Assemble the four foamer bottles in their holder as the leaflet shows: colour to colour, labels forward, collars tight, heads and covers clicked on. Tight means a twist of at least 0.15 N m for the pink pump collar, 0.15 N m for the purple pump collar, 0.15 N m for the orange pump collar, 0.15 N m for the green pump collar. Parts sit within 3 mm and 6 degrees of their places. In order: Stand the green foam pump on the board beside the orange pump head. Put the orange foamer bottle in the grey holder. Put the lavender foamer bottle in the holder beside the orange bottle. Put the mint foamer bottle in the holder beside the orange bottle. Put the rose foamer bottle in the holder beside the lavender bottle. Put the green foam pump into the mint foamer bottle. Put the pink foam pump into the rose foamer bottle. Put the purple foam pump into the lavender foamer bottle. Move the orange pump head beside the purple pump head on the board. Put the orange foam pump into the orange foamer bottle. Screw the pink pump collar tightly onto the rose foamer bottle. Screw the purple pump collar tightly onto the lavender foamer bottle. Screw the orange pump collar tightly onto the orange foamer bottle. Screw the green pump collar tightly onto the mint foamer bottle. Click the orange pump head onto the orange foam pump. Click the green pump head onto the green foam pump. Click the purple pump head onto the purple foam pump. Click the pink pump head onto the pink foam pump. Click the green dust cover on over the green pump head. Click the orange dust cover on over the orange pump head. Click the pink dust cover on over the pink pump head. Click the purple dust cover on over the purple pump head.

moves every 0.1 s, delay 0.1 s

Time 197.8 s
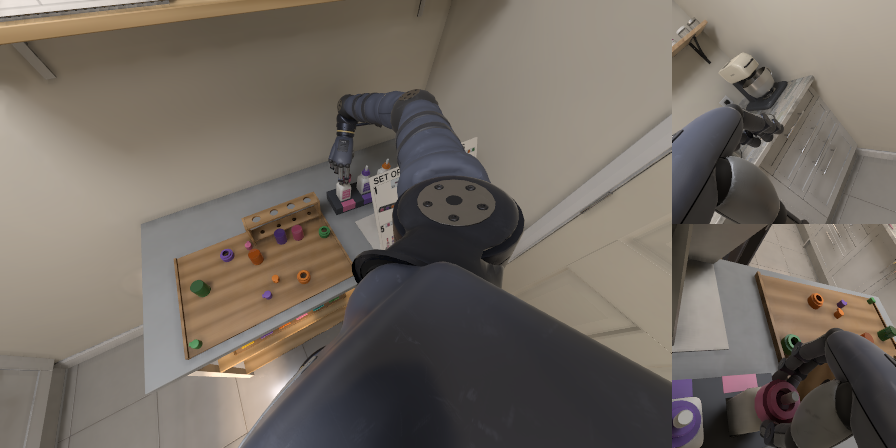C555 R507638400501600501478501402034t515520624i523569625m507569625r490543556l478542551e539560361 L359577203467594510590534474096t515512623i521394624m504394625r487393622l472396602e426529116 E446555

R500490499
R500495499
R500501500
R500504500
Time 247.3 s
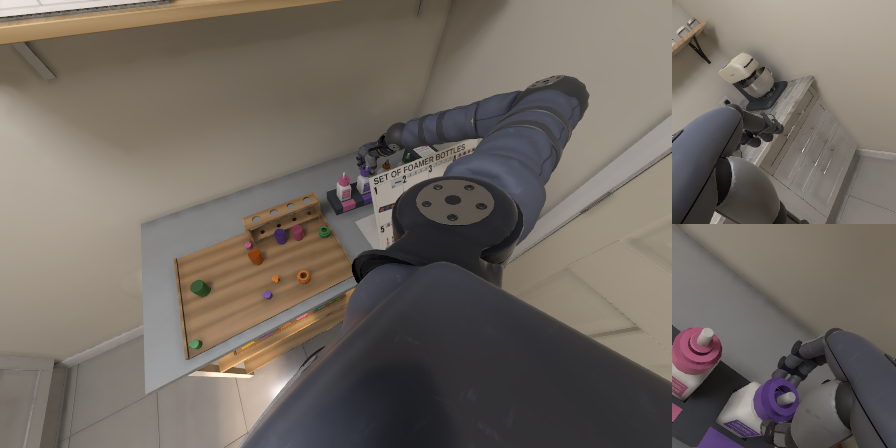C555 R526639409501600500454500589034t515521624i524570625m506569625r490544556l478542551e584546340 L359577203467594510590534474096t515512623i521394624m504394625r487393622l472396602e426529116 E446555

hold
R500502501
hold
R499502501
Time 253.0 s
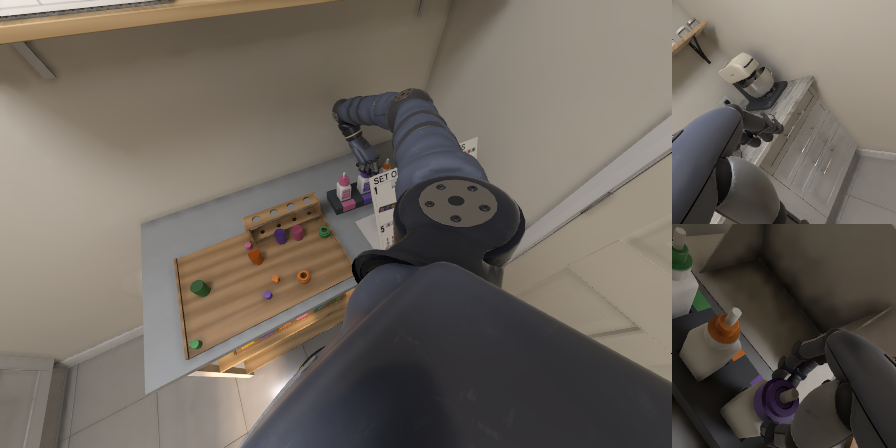C555 R526641409500600500574500432037t514519624i524571625m506571626r490544556l478542551e536560361 L359577203467594510590534474096t515512623i521394624m504394625r487393622l472396602e426529116 E446555

Rt500497500i500504500m500504499
Rt500494500i500507500m500509500r500498502l500499502
Rt500496500m500507500r500499504l500499503
Rt501498500r500498507l501498506
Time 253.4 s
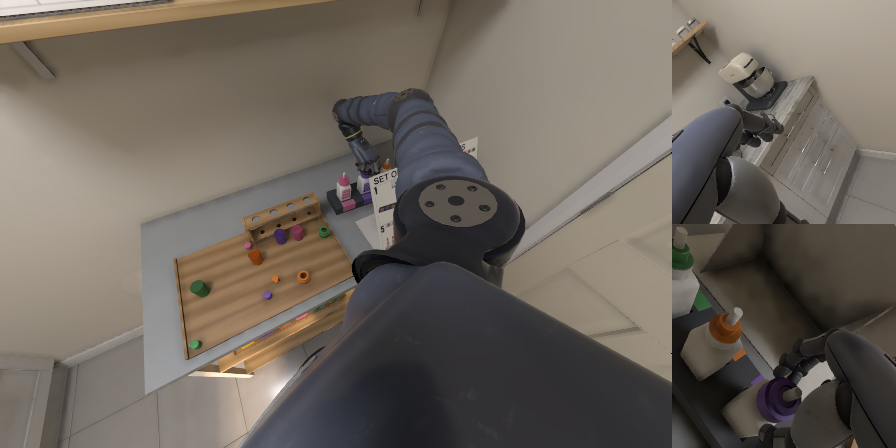C555 R526641409500600500574500432049t514514624i524578625m506579626r490542558l478541552e536560361 L359577203467594510590534474096t515512623i521394624m504394625r487393622l472396602e426529116 E446555

Rl501499503
Rr500500504
R500500500500486500500t500501500r500500502l500500502
R500500500500465500500r500500502l500500503
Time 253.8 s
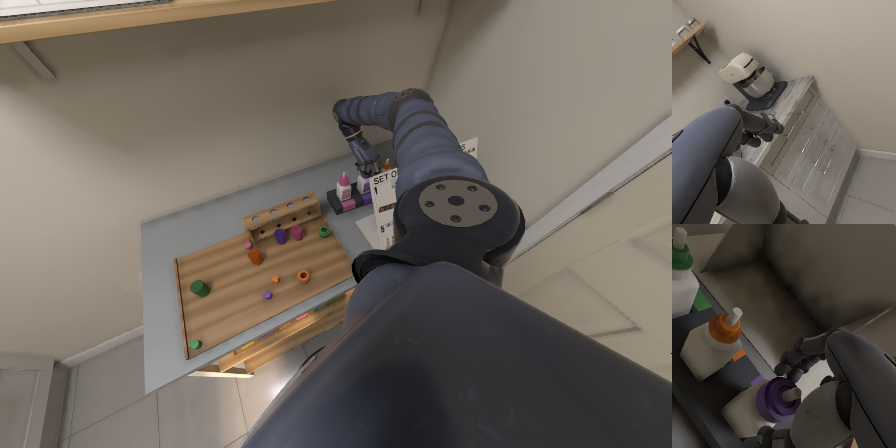C555 R526641409500600500579500439051t515514624i524579625m506580626r490541563l479540556e537559361 L359577203467594510590534474096t515512623i521394624m504394625r487393622l472396602e426529116 E446555

R501500500500453500500l500500502
R501500500500449501500r500499502l500500502
R500500499500449501500e533487493
R500500499500449500500
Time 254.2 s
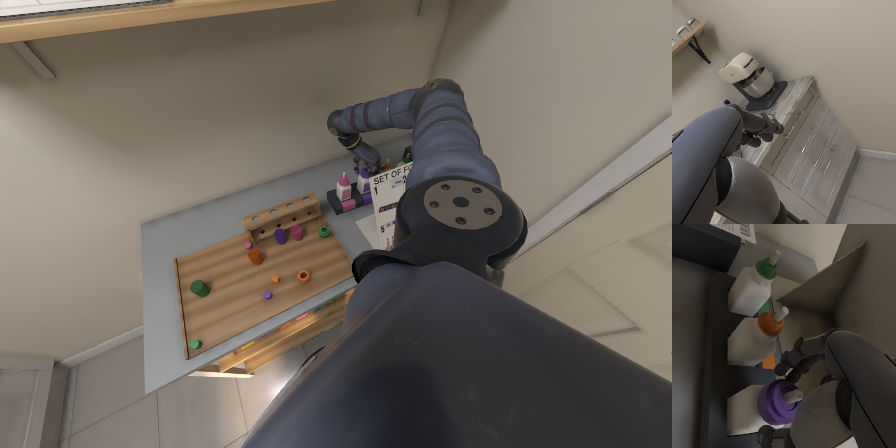C555 R526641410500600500600500509050t515514624i524579625m506580626r490540566l478540559e551554359 L359577203467594510590534474096t515512623i521394624m504394625r487393622l472396602e426529116 E446555

R500500500500449500500l501499501
R500500500500449501500
R500500499500449501500
R500500499500449501500
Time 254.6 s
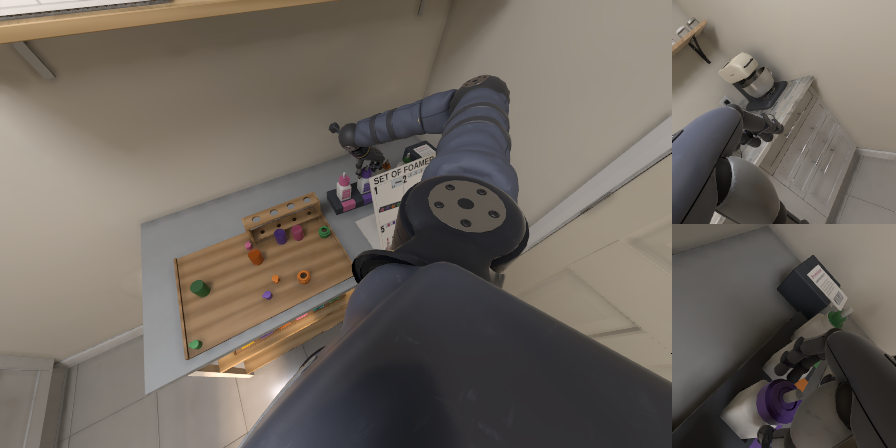C555 R526641409500600499564501577050t515514624i524579625m506580626r490540566l479539560e568551351 L359577203467594510590534474096t515512623i521394624m504394625r487393622l472396602e426529116 E446555

R501500500500449501500
R501500500501449501500
R501500501501453501500e524497480
R501501501500461500500
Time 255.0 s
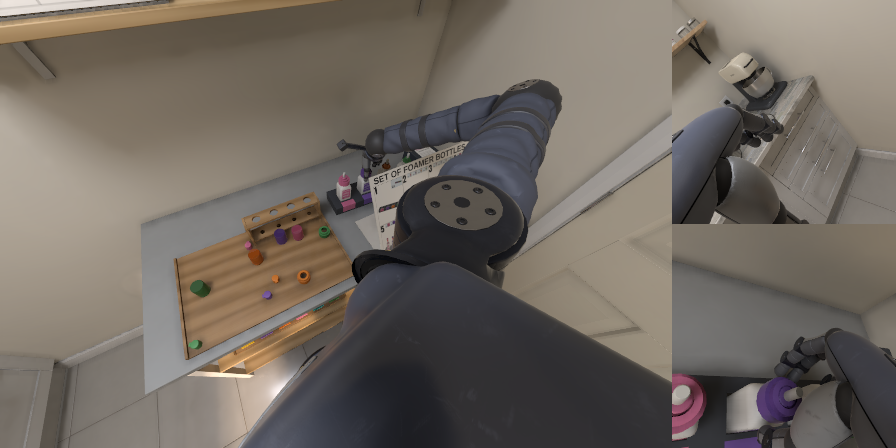C555 R526641409500600499501501600050t515514624i524579625m506580626r490540566l479539560e579549344 L359577203467594510590534474096t515512623i521394624m504394625r487393622l472396602e426529116 E446555

R501500501500465501500e507493494
R501499501500475501500
hold
R500500501500498500500
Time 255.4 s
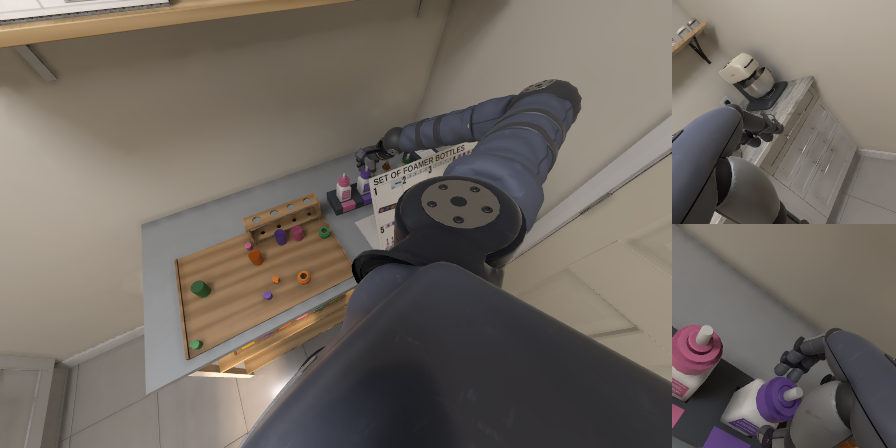C555 R526642409500600499458501591050t515514624i524579625m506580626r490540566l479539560e583548340 L359578203467594510590534474096t515512623i521394624m504394625r487393622l472396602e426529116 E446555

hold
hold
Rt500501500i500499500m500499500
Rt500509500i500491500m500490500
Rt500505500i500498500m500497499
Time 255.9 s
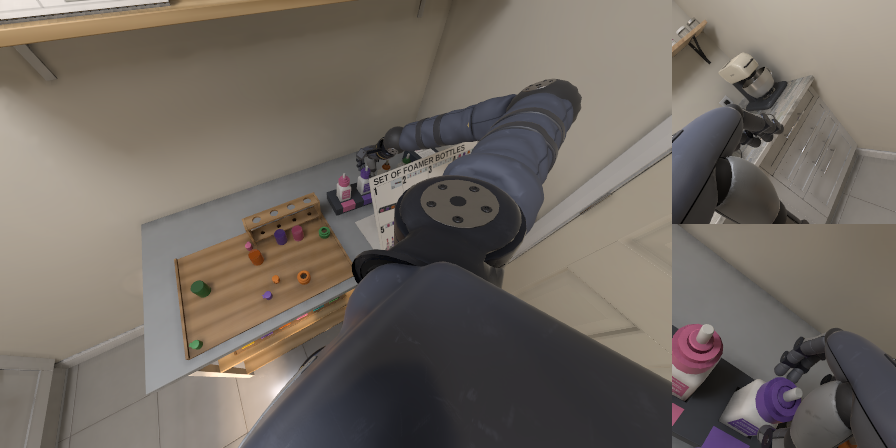C555 R526642409501600499457501590046t515516624i524577625m506577626r490540566l479539560e583548341 L359578203467594510590534474096t515512623i521394624m504394625r487393622l472396602e426529116 E446555

Rt501515498i499493499m500493498r500500498l500500498
Rt500503500i500495500m500495500r499500500l500501500
Rt500498500i499500500m500496500
Rt500508498i499496499m500497499r500501500l500501500
